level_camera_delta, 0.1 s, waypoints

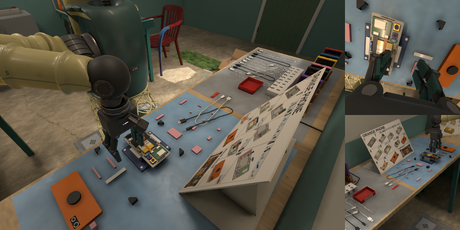R -141 407 319, -4 100 3, -71 -1 -70, 67. Base. Camera 480, -1 67 74, 100 1 0

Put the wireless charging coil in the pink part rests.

R515495555505500504500 B500500500
